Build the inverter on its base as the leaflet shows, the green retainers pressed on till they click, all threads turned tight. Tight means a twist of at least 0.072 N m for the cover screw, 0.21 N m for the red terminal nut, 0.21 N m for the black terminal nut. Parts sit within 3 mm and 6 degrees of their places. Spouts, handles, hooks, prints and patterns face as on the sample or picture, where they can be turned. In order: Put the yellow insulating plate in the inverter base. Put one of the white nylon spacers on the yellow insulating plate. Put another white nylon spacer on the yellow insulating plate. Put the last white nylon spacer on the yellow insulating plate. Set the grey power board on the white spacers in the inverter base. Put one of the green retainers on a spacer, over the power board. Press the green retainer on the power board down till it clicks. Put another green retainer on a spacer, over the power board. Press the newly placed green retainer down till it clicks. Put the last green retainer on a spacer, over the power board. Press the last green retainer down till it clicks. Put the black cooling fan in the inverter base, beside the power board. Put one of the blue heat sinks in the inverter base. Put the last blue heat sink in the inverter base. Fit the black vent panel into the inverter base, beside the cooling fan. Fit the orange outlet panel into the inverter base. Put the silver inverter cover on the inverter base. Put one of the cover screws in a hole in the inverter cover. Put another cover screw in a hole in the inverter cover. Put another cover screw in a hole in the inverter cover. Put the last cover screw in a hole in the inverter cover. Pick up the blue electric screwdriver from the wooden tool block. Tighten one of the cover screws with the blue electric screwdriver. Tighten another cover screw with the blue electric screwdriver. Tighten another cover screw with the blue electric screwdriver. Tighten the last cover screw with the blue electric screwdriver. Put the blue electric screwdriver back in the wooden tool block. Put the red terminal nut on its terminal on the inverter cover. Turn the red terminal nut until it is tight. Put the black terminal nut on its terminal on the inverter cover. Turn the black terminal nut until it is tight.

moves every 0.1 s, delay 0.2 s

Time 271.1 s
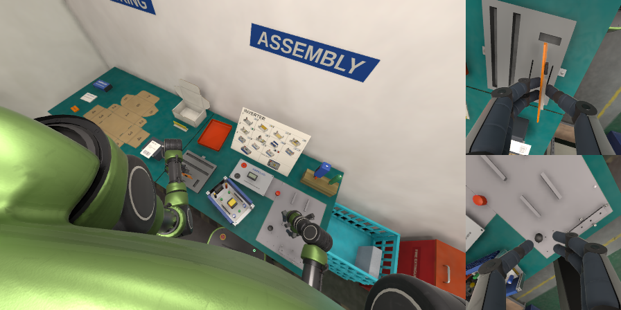C561 R564715277500600500537500407030t500476645i512523646m488523647e536642183 L428722347501599516465515408002t500509644i512490646m488490646e451654272

L566483486512475491500
L565489478506475489500
L563494470501475488500
L560497462496477489500
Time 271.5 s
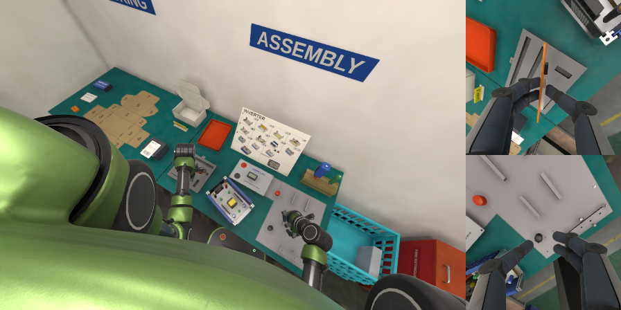C561 R564715277500600500537500407030t500476645i512523646m488523647e536642184 L449715345499594533491533406002t500509644i512490646m488490646e453654258

L557498457492479490500
L552499452488481493500
L548499448486483495500
L542500443484486498500
